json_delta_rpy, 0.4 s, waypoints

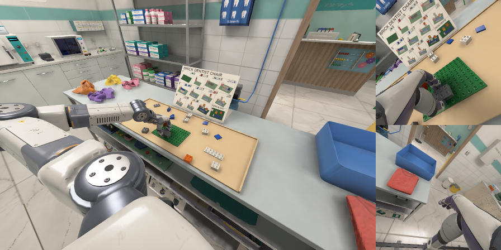R 349 -489 307, 0 0 -100, 100 0 0, 96, tips 15 -12 123, 21 106 124, 4 106 125, -13 107 122, -28 104 102. L 330 562 35, 2 -1 -100, -95 -32 -2, 25, tips 14 -27 124, 23 -67 125, 7 -67 125, -10 -43 56, -22 -42 51. Base. Head 52 39. Camera 101 64 516, 48 61 -63, 78 -62 0

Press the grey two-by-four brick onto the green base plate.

{"right": {"position": {"x": 1.9, "y": 3.0, "z": 0.9}, "rotation": {"roll": -0.2, "pitch": 0.1, "yaw": 0.0}}, "left": {"position": {"x": -2.7, "y": 0.3, "z": -3.2}, "rotation": {"roll": -0.5, "pitch": 1.0, "yaw": 0.1}, "grip": 0.28, "thumb": {"thumb_x": 0.0, "thumb_y": 2.4, "thumb_z": -0.2}, "index": {"index_x": -0.1, "index_y": -2.4, "index_z": -0.1}, "middle": {"middle_x": -0.3, "middle_y": -2.0, "middle_z": -0.3}, "ring": {"ring_x": -0.2, "ring_y": 0.2, "ring_z": -0.1}, "little": {"little_x": 0.6, "little_y": 0.8, "little_z": 0.7}}, "base": {"forward": 0.0, "left": -0.1, "turn_left": 0.0}}
